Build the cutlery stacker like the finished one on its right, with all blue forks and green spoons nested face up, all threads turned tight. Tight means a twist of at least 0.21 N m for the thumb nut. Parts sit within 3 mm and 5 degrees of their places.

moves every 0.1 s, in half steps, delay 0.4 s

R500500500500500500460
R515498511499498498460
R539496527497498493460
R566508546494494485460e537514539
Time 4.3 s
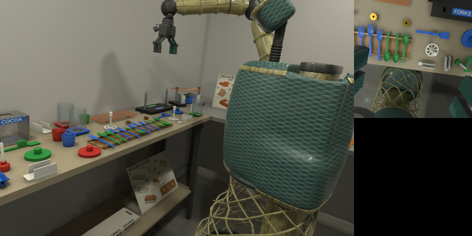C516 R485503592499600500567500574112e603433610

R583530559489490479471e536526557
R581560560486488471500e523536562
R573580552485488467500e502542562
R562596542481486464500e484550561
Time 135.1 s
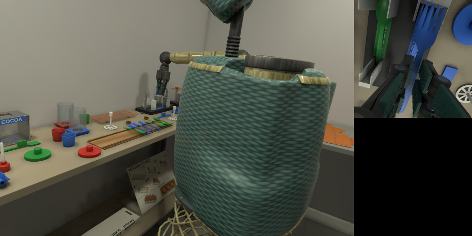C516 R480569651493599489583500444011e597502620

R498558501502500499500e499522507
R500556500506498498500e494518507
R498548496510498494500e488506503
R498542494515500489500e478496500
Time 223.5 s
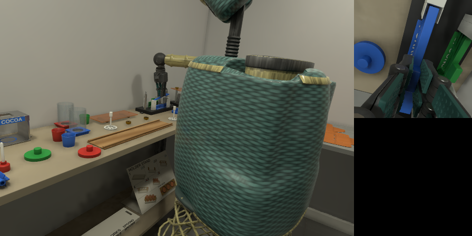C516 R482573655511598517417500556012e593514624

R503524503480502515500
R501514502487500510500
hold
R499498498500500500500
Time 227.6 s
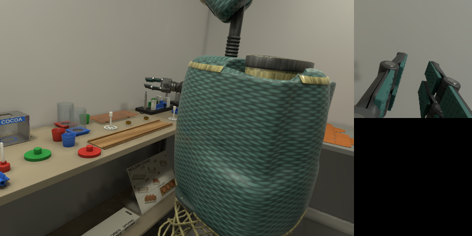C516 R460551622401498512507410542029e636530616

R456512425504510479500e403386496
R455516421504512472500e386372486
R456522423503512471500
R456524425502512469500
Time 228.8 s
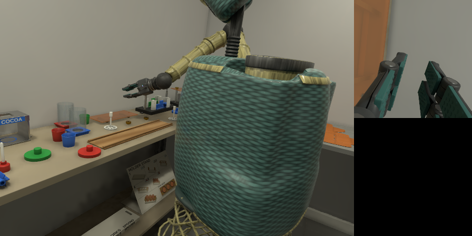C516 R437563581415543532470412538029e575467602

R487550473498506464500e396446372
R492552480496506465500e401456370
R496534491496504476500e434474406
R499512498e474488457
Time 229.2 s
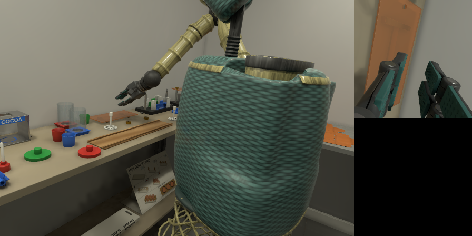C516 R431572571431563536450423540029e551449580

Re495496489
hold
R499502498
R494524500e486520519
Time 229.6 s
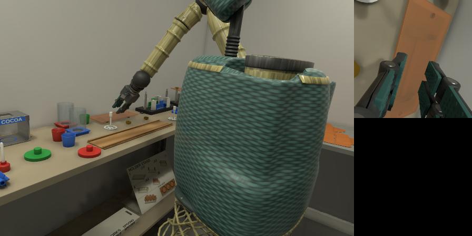C516 R429581567447576536437435543029e531440556

R488550507e470542538
R487560510e464550545
R488554507502502499500e469546541
R489536505e475534530
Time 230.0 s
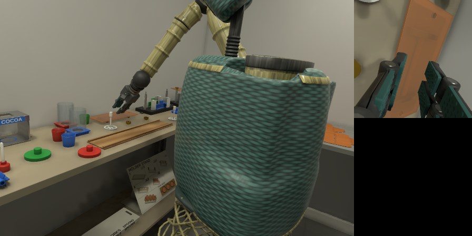C516 R429582567447576536437436543029e531440555

R486522508500500500500e483522516
R489510509
hold
hold
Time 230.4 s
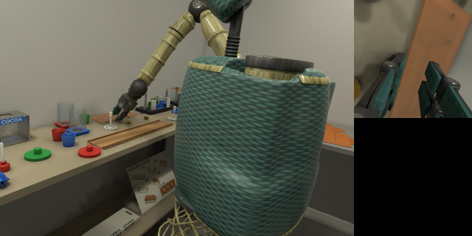C516 R427594569448577537437436544029e524449563

R497508503500500500472
hold
hold
hold
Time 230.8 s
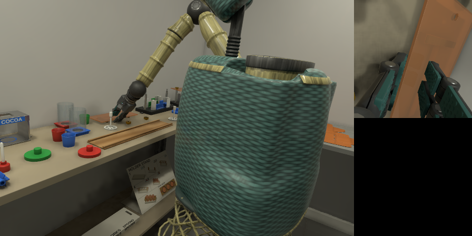C516 R425595570447577536437436544028e522452565

hold
hold
hold
hold
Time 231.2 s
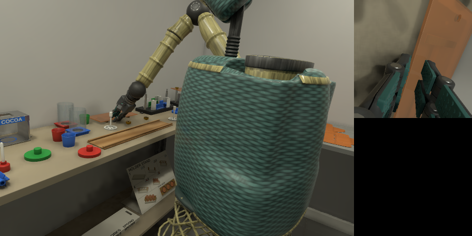C516 R425595571447577537437436544018e522452565

R500500500499500498500
R502490499507500506500
R504478498513500516500
R502472499515500522500
R498472501516500524500
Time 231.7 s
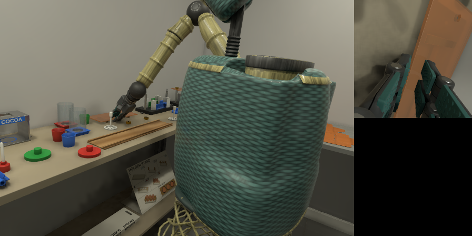C516 R425595571447576537438435544018e522453566

R494470500518500523500e508520531
R493468503516500524500e506520526
R493458505511500517500e515498509
R499446503506500509500e529474491
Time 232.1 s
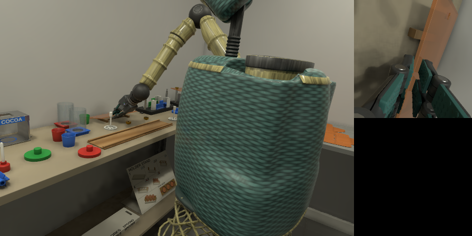C516 R425591571438565544447424537010e525455572

R511432511504500505500e550458490
R524424527
R539420549505500507500
R551418561510498513500e608472525
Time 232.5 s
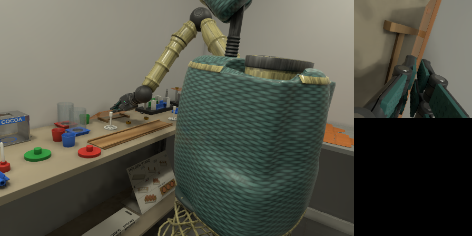C516 R424583572429551549458414529005e527458576

R559424571511498517500e619490542
R563434580511500517500e620502546
R567446585512500519500e621518552
R570456588514500518500e622532556
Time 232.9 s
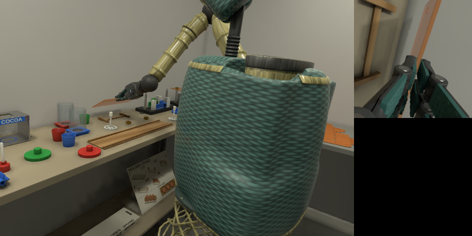C516 R430567579427546550462411526005e542448574

R576468590514500518500e626548561
R576476592513500521500e626560559
R576488592513500521500e623572558
R575500593512502519500e620582555
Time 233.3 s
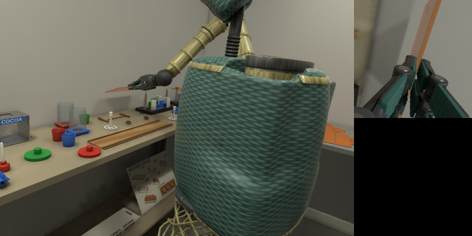C516 R444553596421532553473405518005e568448584

R575512593512502519500e615592550
R574522591512500519500e611600543
R570534586513500516500e599604537
R564546578510500513500e584600531
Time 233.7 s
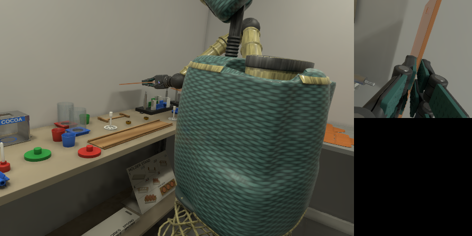C516 R461549617418516555487401509005e596461597

R551546561506500510500e560580521
R536540541e535554512
R519524520503502501500
R504506505
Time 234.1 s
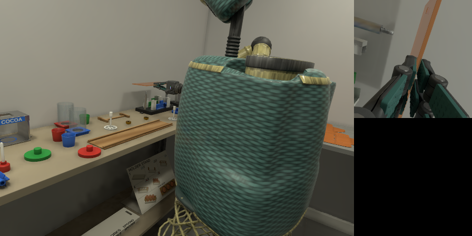C516 R477556636417501555499400500005e620482606

hold
hold
hold
hold
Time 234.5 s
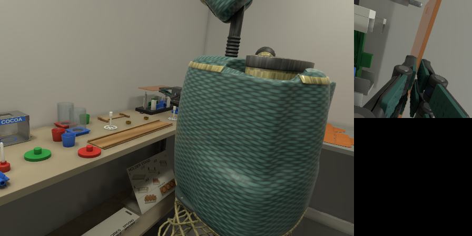C516 R484563644417497556503400498005e630494609

hold
hold
R499498498
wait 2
R496506495501498502500
R493512492
R496516495
R497516497
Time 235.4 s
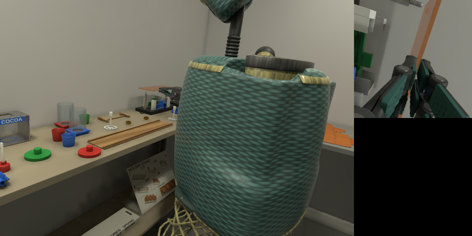C516 R484563644417497556502400498005e629494610

R499522498
R499524498
R499514498
R499504498
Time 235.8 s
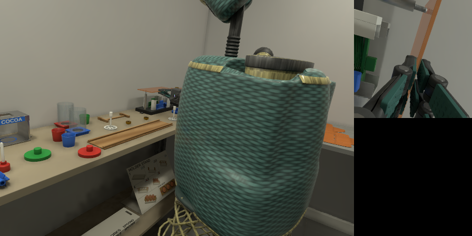C516 R483566643417497555503400498005e628495611

hold
hold
R499498498500500500516
hold
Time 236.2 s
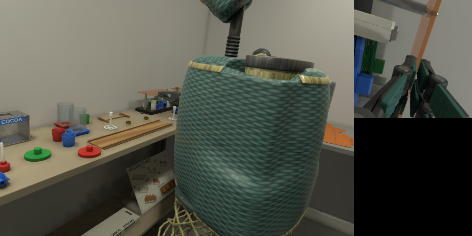C516 R483570643417497555503400498005e625497612

hold
R500500500
hold
hold
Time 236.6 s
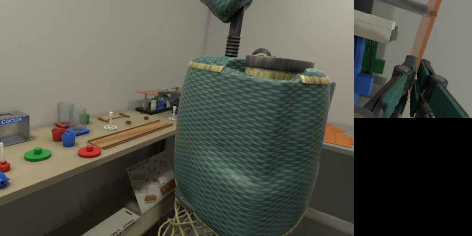C516 R483570643417497555503400499009e625497612

R510500492e516508498
R528500478e537512491
R526488463495500493528e536484481
R504470451488500481500e509434468
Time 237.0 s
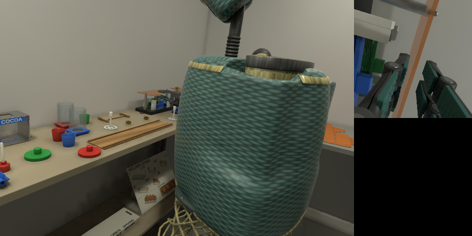C516 R483570643417497555503400498022e625497612

R483466447484500472500
R473476449482500466500e458388456
R473486455481500464500e445386451
R477492460479500465500e425372438
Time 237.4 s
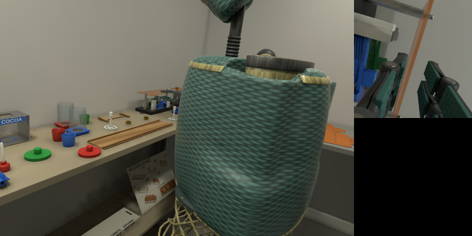C516 R488569638417501555499400501036e631497610

R478492462479500465500
R475494460480500467500
R479500463481500469500
R483506468482500471500
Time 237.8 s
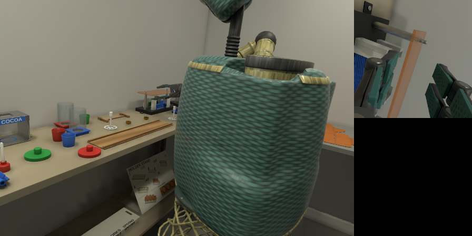C516 R483564628420528553476404515050e623475601

R483508470482500471500
R482506466483500470500
R482506466483500470500
R483512468481500469500
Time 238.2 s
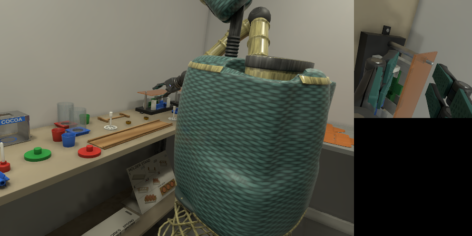C516 R478564620429553547455415528050e604449585

R482516471481498469500
R483520470482498471500
R485520467481500469500
R485518469481500469500e383500414
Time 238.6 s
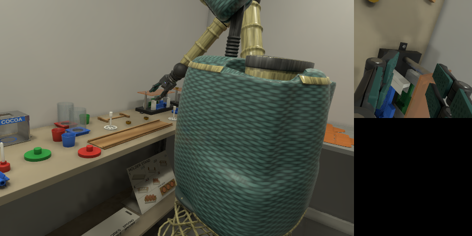C516 R474565613443573538438431538050e580432564

R478530462476498462500e384518439
R475558450465498447500e361544462
R473572449465498445500e359562478
R476564458475498460500e394558496
